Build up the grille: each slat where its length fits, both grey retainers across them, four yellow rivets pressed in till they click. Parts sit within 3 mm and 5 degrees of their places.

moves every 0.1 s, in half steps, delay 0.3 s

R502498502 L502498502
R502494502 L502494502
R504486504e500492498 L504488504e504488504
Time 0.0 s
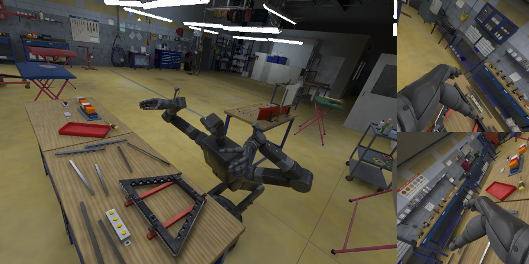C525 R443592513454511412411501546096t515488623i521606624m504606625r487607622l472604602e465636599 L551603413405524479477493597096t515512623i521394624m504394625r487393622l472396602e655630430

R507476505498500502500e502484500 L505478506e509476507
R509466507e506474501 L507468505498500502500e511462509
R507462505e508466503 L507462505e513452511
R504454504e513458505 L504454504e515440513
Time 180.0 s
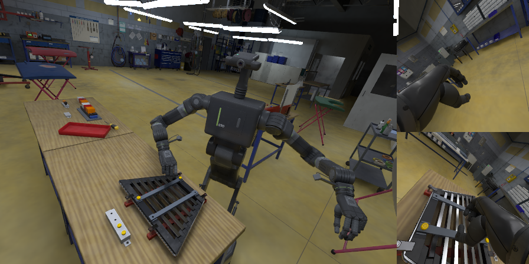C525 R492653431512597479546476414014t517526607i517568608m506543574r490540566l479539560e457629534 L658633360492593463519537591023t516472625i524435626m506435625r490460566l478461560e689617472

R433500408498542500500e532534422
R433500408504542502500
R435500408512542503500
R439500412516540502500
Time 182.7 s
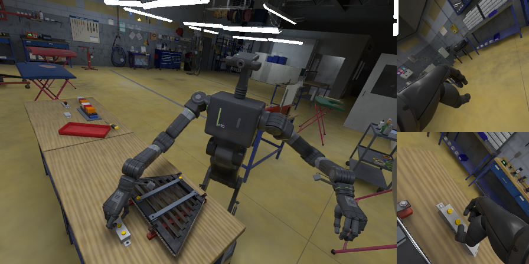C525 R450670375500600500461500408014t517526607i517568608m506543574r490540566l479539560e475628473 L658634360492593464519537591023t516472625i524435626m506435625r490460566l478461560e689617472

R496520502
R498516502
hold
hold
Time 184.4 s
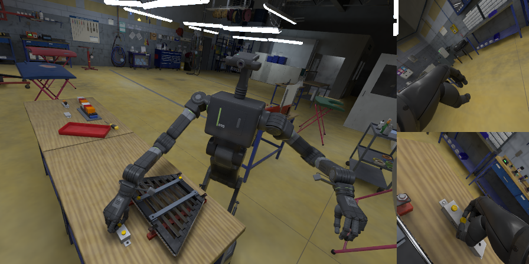C525 R450677374499600500460500408005t517531606i518560607m506543573r490540565l479539559e476629473 L658634360492593464519537591023t516472625i524435626m506435625r490460566l478461560e689617472

Rt500505498m500500497
Rm500500497r500500497l500500498
Rm500500497l500500498
Ri501493498m500500497r500501497l500500498
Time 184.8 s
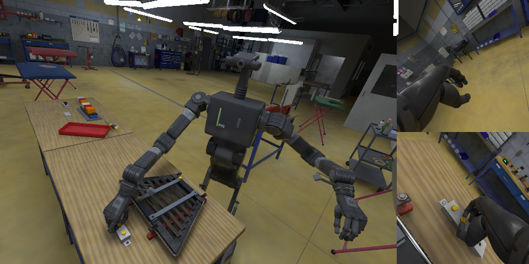C525 R450677374499600500460500408004t518533606i518560607m507543569r490540562l479539556e476629473 L658634360492593464519537591023t516472625i524435626m506435625r490460566l478461560e689617472

R498490500
R498478500m500501498l500501498
R498464500i501493497r499501499
R498458502
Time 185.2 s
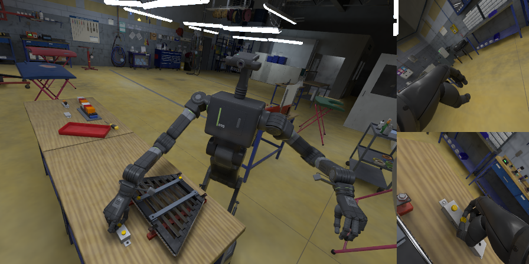C525 R450677375499600500460500408004t518533606i518560607m507543565r491540559l479540553e476629473 L658634360492593464519537591023t516472625i524435626m506435625r490460566l478461560e689617472

R498456502
R502454502498498500500m500501499r500501499l500501499
R515444507494494501500
R529434511488490503500
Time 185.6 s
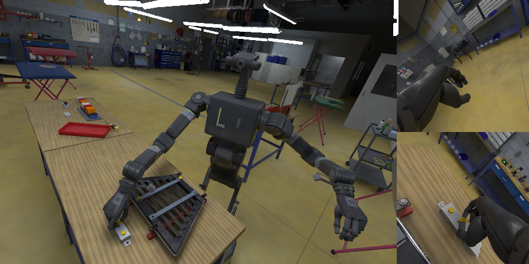C525 R450671374499600501460500408004t518533606i518559608m507544564r490542557l479541551e475628473 L658634360492593464519537591023t516472625i524435626m506435625r490460566l478461560e689617472

R550440521482482506500
R571454527479474506500
R588478531486468501500
R594492531496466498500
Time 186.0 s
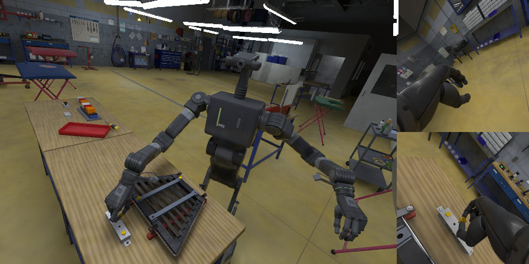C525 R453661375498600496463496407004t518533606i518559608m506545563r490542556l478542551e474629476 L658634360492593464519537591023t516472625i524435626m506435625r490460566l478461560e689617472

R587504526508468497500
R570512519516472496500
R551522511516480496500
R535530507514486497500
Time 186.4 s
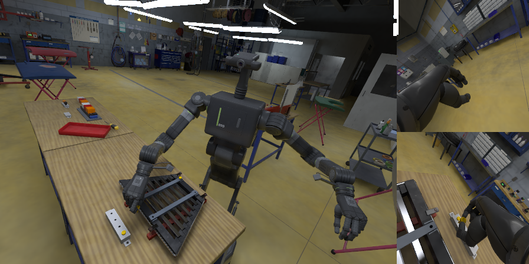C525 R471655381498599487485487402004t518533606i518559608m506545563r490542556l478542551e474636485 L658633360492593463519537591023t516472625i524435626m506435625r490460566l478461560e689617472

R519532504508492499500
R506524503
R498512502
hold
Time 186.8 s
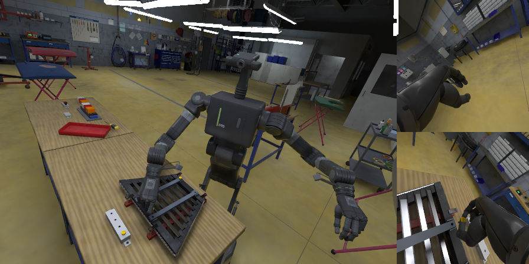C525 R481659383501600496497496400004t518533606i518559608m506545563r490542556l478542551e475636483 L658634360492593464519537591023t516472625i524435626m506435625r490460566l478461560e689617472

hold
hold
R498504498
R498506498
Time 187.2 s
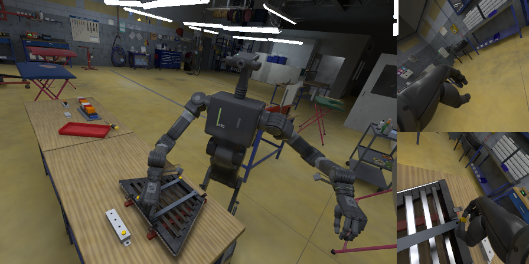C525 R481662384501600497499497400004t518533606i518559608m506545563r490542556l478542551e476636484 L658633360492593463519537591023t516472625i524435626m506435625r490460566l478461560e689617472

R498508498
R498508500
R500512500t500504499i501493496r500501500
R500514500
R498516500
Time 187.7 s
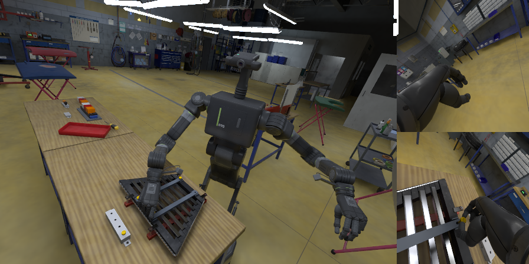C525 R481663383501600497499497400004t518533606i518559608m506545563r490542556l478542551e476636484 L658634360492593464519537591023t516472625i524435626m506435625r490460566l478461560e689617472

R498516500
R498516500
R498514502
hold
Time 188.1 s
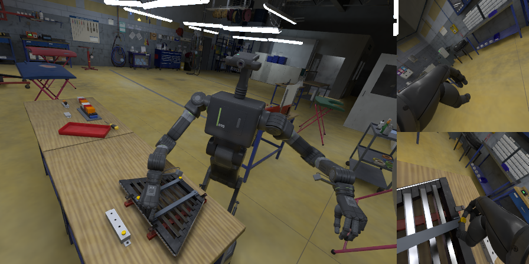C525 R481666383501600497499497400005t517533607i518559608m506545563r490543556l478542551e477637484 L658634360492593463519537591023t516472625i524435626m506435625r490460566l478461560e689617472

R498504500
hold
hold
hold
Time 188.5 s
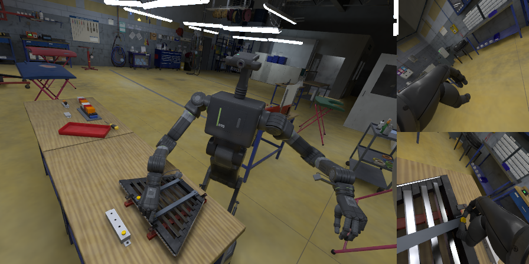C525 R481669383501600497499497400005t517532607i518559608m506545563r490543556l478542551e477638485 L658634360492593463519537591023t516472625i524435626m506435625r490460566l478461560e689617472

Rt500502499i501497498
Rt501500500i500499500
Rt500499500i500501500
Rt500498500i500502500
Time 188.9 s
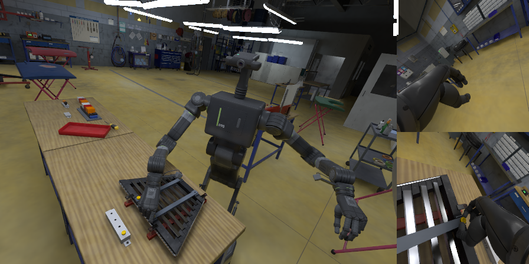C525 R481669383501600497499497400005t517532607i518559608m506545563r490543556l478542551e477638485 L658634360492593463519537591023t516472625i524435626m506435625r490460566l478461560e689617472

Rt500497500
Rt500497500i500503500
Rt499494500i499506500m500499504r500498503l500499503
Rt499497500m500498507r500499503
Rm500498507r500498507l501498506
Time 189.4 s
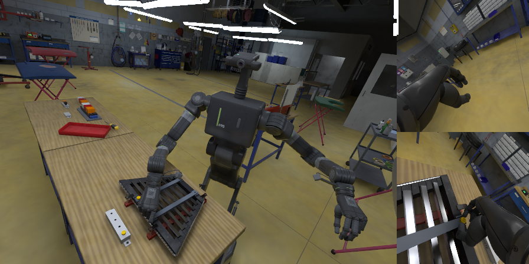C525 R481669383501600497499497400009t518530607i518562608m506545563r490543556l478542551e477638485 L658634360492593463519537591023t516472625i524435626m506435625r490460566l478461560e689617472

Rm500500506l500499503
R498488500m500500505r500500504
R498474500r500500502l500500502
R492450497498504500500r500500502
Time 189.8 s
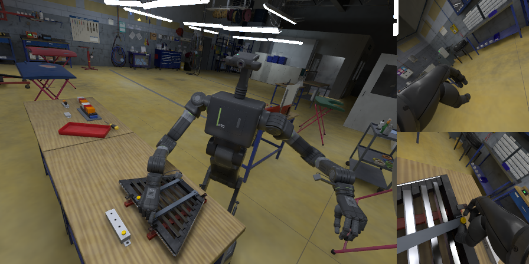C525 R481669383501600497499497400014t517526607i517567608m506543569r490542560l478540554e477638485 L658634360492593463519537591023t516472625i524435626m506435625r490460566l478461560e689617472

R483428492494508499500
R464426481488516501500l501500502
R443444470482526502500r500499501
R428476459486534501500
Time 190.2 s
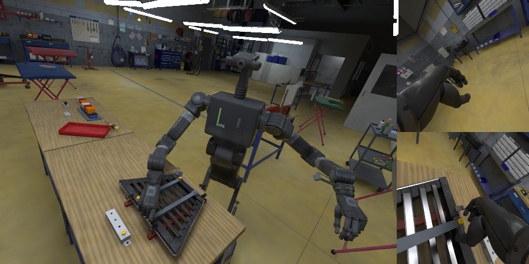C525 R481664383501600496498496400014t517526607i517567608m506543574r490541564l478539557e477637484 L658634360492593464519537591023t516472625i524435626m506435625r490460566l478461560e689617472

R419496450498538500500
R422518447512536499500
R433542452520530496500
R452560467518522494500
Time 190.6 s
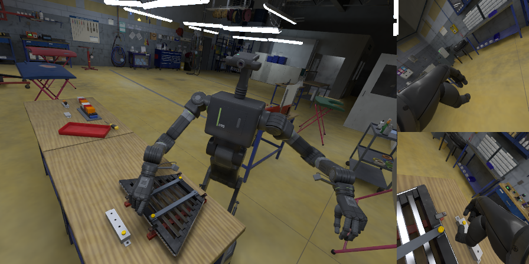C525 R471653377498599487482487402014t517526607i517567608m506543574r490540566l479539559e475634481 L658633360492593463519537591023t516472625i524435626m506435625r490460566l478461560e689617472

R472566485512512497500
R485558495506506499500
R494542501
R498522502
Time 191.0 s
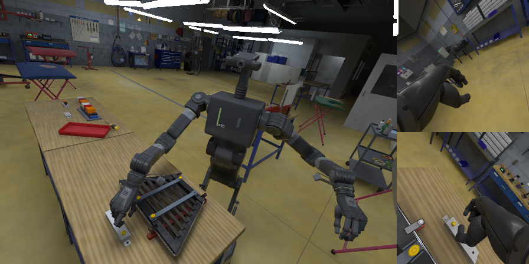C525 R458660368500600498462498407014t517526607i517567608m506543574r490540566l479539559e478626469 L658634360492593464519537591023t516472625i524435626m506435625r490460566l478461560e689617472

R500510502
hold
hold
hold
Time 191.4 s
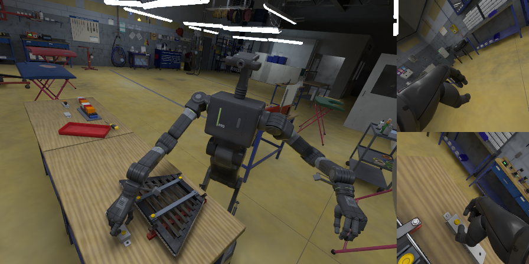C525 R456669368500600501460501408014t517526607i517567608m506543574r490540566l479539559e480625467 L658634360492593464519537591023t516472625i524435626m506435625r490460566l478461560e689617472

R500512500
R500524500498500500500
R500530500
R498526502
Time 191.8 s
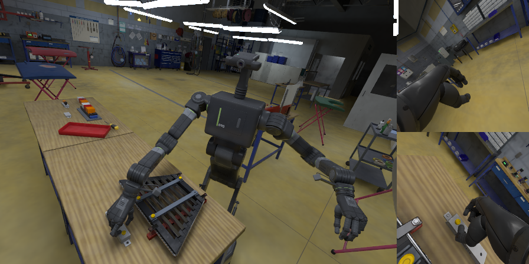C525 R457670367500600500460500408014t517526607i517567608m506543574r490540566l479539559e480625467 L658634360492593464519537591023t516472625i524435626m506435625r490460566l478461560e689617472

R498522502
R498516502
hold
hold
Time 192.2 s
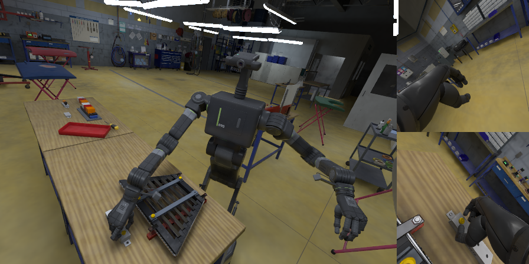C525 R457675367500600500460500408014t517526607i517567608m506543574r490540566l479539559e481626467 L658634360492593464519537591023t516472625i524435626m506435625r490460566l478461560e689617472

Rt500503500i500497500
Rt501505500i501495500
hold
R498502502i501495500
Rt500502500i500495500
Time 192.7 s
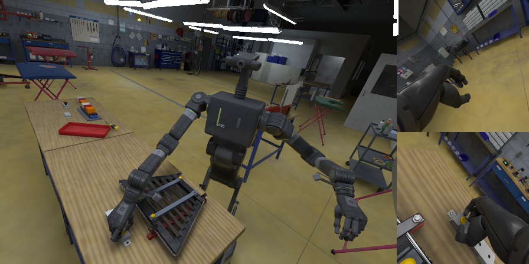C525 R457677367500600499460499408013t517527607i517567608m506543574r490540566l479539559e481626467 L658634360492593463519537591023t516472625i524435626m506435625r490460566l478461560e689617472

hold
Rt500499500i500499500
Rt500501499i500498499m500500499r500500499l500500499
Rt501504498i501496498m500500497r500500497l500500497
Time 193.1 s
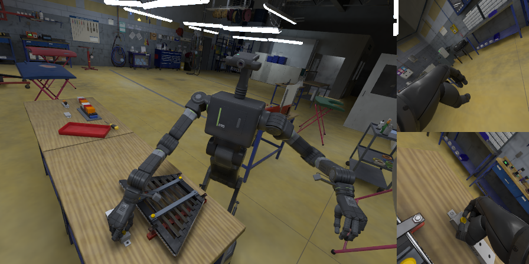C525 R457677367500600499460499408006t518531607i518561608m507543574r490540566l479539559e481626467 L658634360492593463519537591023t516472625i524435626m506435625r490460566l478461560e689617472

Rt501505498
Rt501506498i501494498m500500497r500500497
Rt500505498m500500497r500500497l501501498
Rm500500497r500500497l501501498
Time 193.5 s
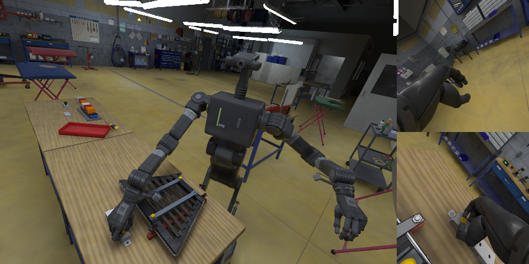C525 R457677367500600499460499408005t518531606i518560607m507543573r490540565l479539558e481626467 L658634360492593464519537591023t516472625i524435626m506435625r490460566l478461560e689617472

Rt500505498i501494498m500500497r500500497l500501498
Rm500500497r500500497l500500498
hold
R498496500i501493497m500500497r500501498l500501498
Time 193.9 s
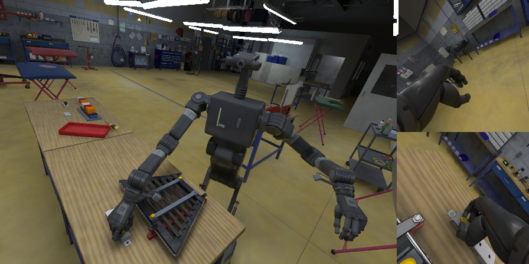C525 R457677367500600499460499408004t518533606i518559607m507543569r490540561l479540555e481626467 L658634360492593464519537591023t516472625i524435626m506435625r490460566l478461560e689617472

R498486502
R498472500
R498458500m500501499r499501499l500501499
R500454502
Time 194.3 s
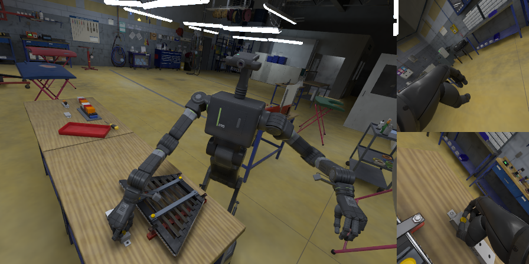C525 R457677367500600499460499408004t518533606i518560608m507543565r491540558l479541553e481626467 L658634360492593464519537591023t516472625i524435626m506435625r490460566l478461560e689617472

R500452504
R509448509496492500500m500501499r500501499e481502516
R522438520490482503500
R536442537484474504500
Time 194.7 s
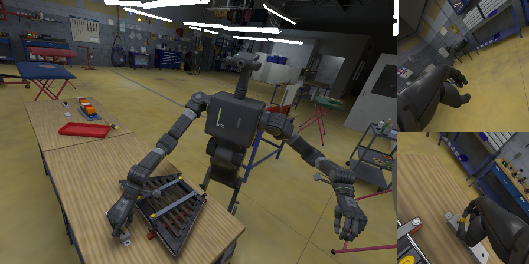C525 R457670367500600500460499408004t518533606i518559608m507544563r490541557l478542552e480626467 L658634360492593464519537591023t516472625i524435626m506435625r490460566l478461560e689617472

R545454546480468504500
R552470553478464504500
R556480553478462502500
R558490555480462500500
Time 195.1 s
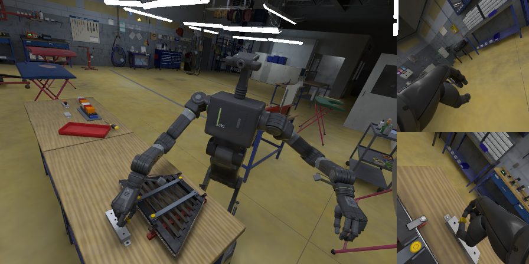C525 R461659370498600494469493405004t518533606i518559608m507545563r490542556l478542551e476629473 L658634360492593464519537591023t516472625i524435626m506435625r490460566l478461560e689617472

R558496555480462500500
R560500558482460498500
R562500562484460498500
R567500566488460497500
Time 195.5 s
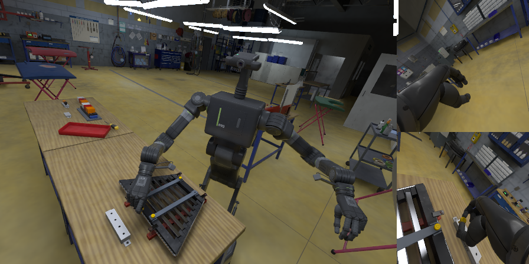C525 R473654381500597477497477403004t518533606i518559608m507545562r490542556l478542551e472638492 L658634360492593464519537591023t516472625i524435626m506435625r490460566l478461560e689617472

R575500569492458497500
R582500572498456496500
R586500574506458499500
R586500574513460505500
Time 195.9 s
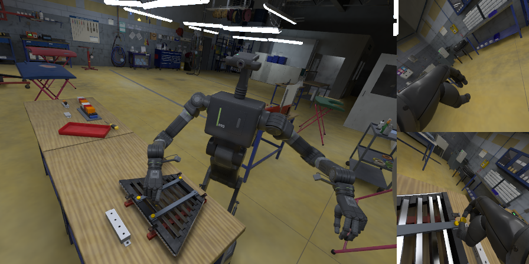C525 R485654392506595468519468407004t518533606i518559608m507545562r490542556l478542551e470640503 L658633360492593463519537591023t516472625i524435626m506435625r490460566l478461560e689617472

R590500575519462508500
R588500572521466512500
R585502568524470516500
R576508561524474518500
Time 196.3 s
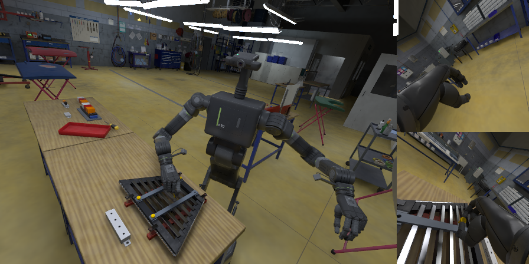C525 R503654407514595473545470416004t518533606i518559608m507545562r490542556l478542551e467639510 L658633360492593463519537591023t516472625i524435626m506435625r490460566l478461560e689617472

R565518552522480516500
R546528538517488512500
R524532522
R507528509504496502500
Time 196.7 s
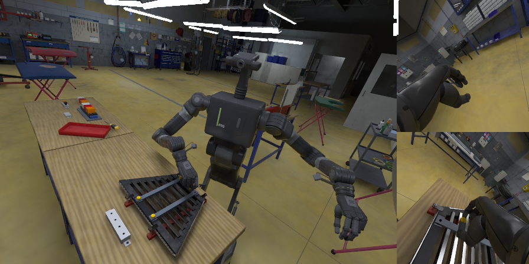C525 R520655421508599490564487424004t518533606i518559608m507545562r490542556l478542551e467639507 L659633360492593463519537591023t516472625i524435626m506435625r490460566l478461560e689617472

R498516502
hold
hold
hold
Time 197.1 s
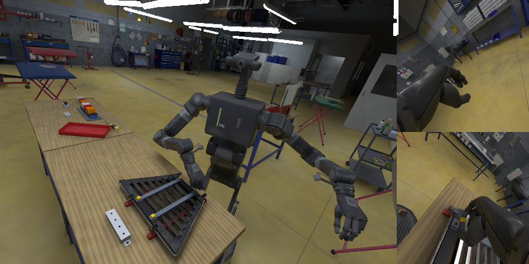C525 R526661427503600498569497428004t518533606i518559608m507545562r490542556l478542551e469640505 L658633360492593463519537591023t516472625i524435626m506435625r490460566l478461560e689617472

hold
R498500498
R498500496
hold
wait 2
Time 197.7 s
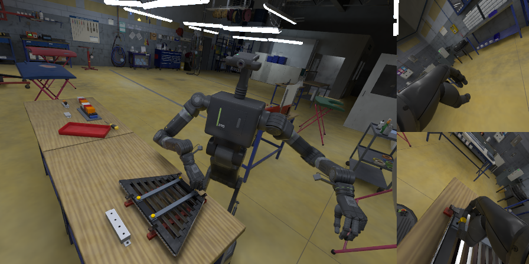C525 R526662426503600498569497428004t518533606i518559608m507545562r490542556l478542551e469640506 L658633360492593463519537591023t516472625i524435626m506435625r490460566l478461560e689617472

R498502500500502500500
R498508500500502502500
R498510500
R498510498
R496512498
R498514500
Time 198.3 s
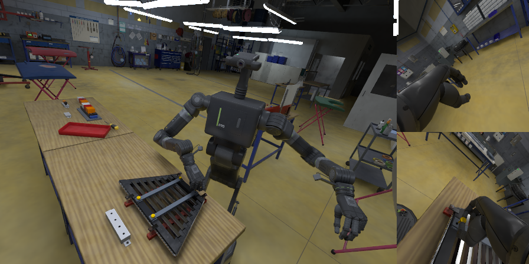C525 R526662426502600498569497428004t518533606i518559608m507545562r490542556l478542551e469640505 L658633360492593463519537591023t516472625i524435626m506435625r490460566l478461560e689617472

R498516500
R498516500
R496516500t499504498i501493496r500501499
R496514500
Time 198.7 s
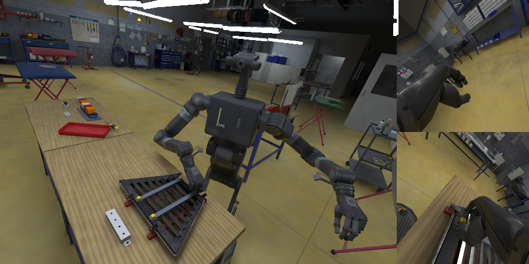C525 R526665426502600499569498428004t518533606i518559608m507545562r490542556l478542551e469641506 L658633360492593463519537591023t516472625i524435626m506435625r490460566l478461560e689617472

R498508498
hold
hold
hold
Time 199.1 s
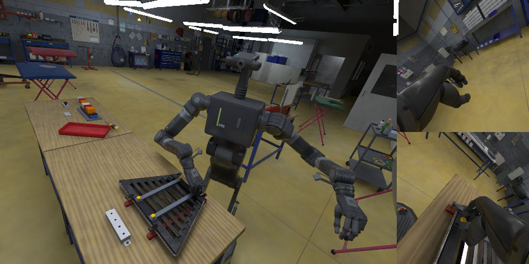C525 R526668426502600498569497428004t517533606i518559608m507545562r490543556l478542551e470641508 L658633360492593463519537591023t516472625i524435626m506435625r490460566l478461560e689617472

Rt500502499i501496498
Rt501500500i500499500
R498500500t500499500i500501500
Rt500498500i500502500
Rt500497499i500502499
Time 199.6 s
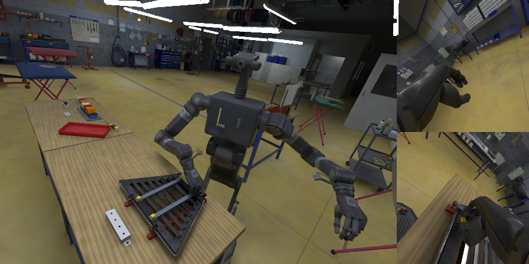C525 R526668426502600498569497428004t517533606i518559608m507545562r490543556l478542551e470641508 L658633360492593463519537591023t516472625i524435626m506435625r490460566l478461560e689617472

Rt500497500i500503500
Rt499495500i499506500m500499504r500499504l500498502
Rt500497500i499505500m500498507r500499503l500499503
Rm500499508r500498507l501498505
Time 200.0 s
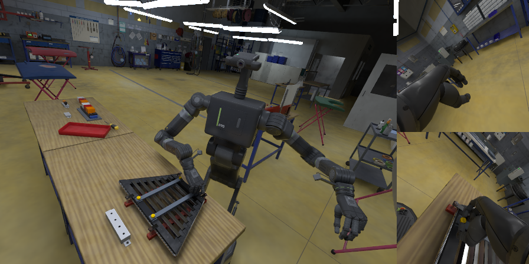C525 R526668426502600498569497428008t517531606i518562608m507545562r490543556l478542551e470641508 L658633360492593463519537591023t516472625i524435626m506435625r490460566l478461560e689617472

Rm500500506r500499504l500499503
R498494500m500500505
R498482500r500500502l501499503
R498466498l501499503
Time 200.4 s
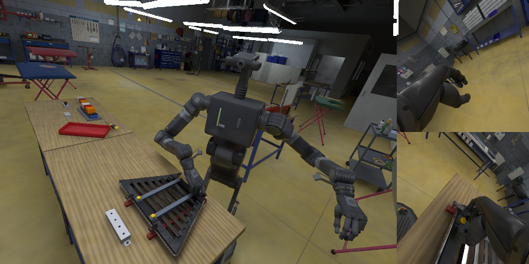C525 R526669426502600498569497428014t517526606i517567608m507543570r490541561l478540555e470641508 L658633360492593463519537591023t516472625i524435626m506435625r490460566l478461560e689617472

R496450498r500500502
R498444498r500500502
R498444500l500500501
R498454500
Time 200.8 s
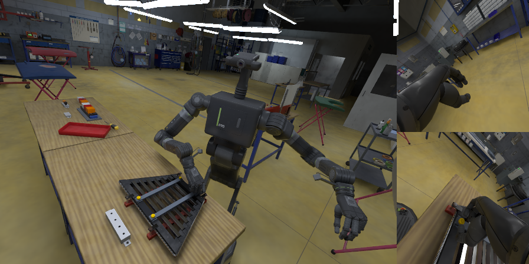C525 R526666426502600498569498428014t517526606i517567608m507543574r490541564l479539558e470641507 L658633360492593463519537591023t516472625i524435626m506435625r490460566l478461560e689617472

R498468500
R498480500e505500491
hold
hold
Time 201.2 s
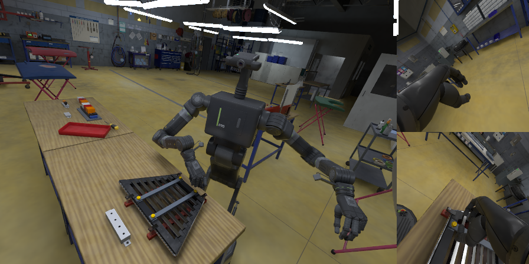C525 R526655426502600498569497428014t517526606i517567608m507543574r490541565l479539559e468638502 L658633360492593463519537591023t516472625i524435626m506435625r490460566l478461560e689617472

hold
hold
hold
Rt513507503i499509505m499500506r500500501
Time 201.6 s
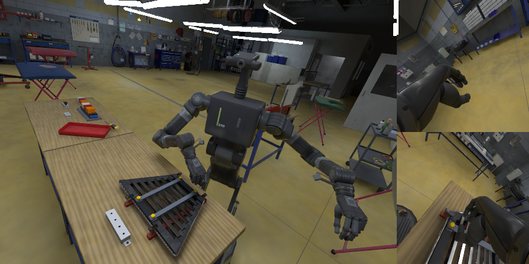C525 R526653426502600498569497428014t517526606i517567608m507543574r490541565l479539560e468638501 L658633360492593463519537591023t516472625i524435626m506435625r490460566l478461560e689617472

Rt536524500i500530510m498510531r500498515l500499504
Rt546542489i502556502m497552551r496523547l497508529
Rt535554475i508561486m498596530r493574548l487543544
Rt507555467i508540484m500594498r492604513l480575525
Rt490540474i507517489l481571499
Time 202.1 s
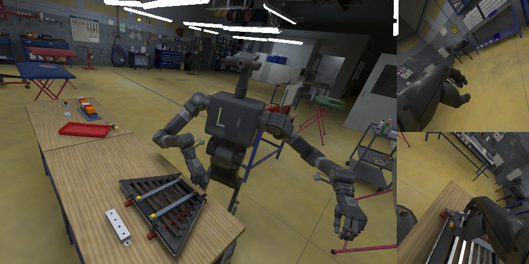C525 R526653426502600498569497428015t552547608i516599618m505555608r490540586l480538568e468638501 L658633360492593463519537591023t516472625i524435626m506435625r490460566l478461560e689617472

Rt489521485i504506494r500527486l492536489
Rt494504499i499493507m500501500r501502498l498509493
Rt497485511i492464524m499458519r501476514l500495503
Rt490470515i490429527m500411504r504429509l507462511
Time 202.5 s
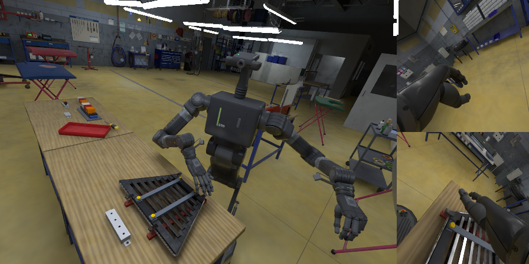C525 R526653426502600498569497428027t561601575i525639602m504647608r482640603l458613595e468638501 L658633360492593463519537591023t516472625i524435626m506435625r490460566l478461560e689617472

Rt478458509i495421514m502406466r507407474l517430492
Rt469457496i499448502m503441453r506432452l518435466
Rt476469494i501476497m502482468r503474454l520468458
Rt486484495i500494499m500497490
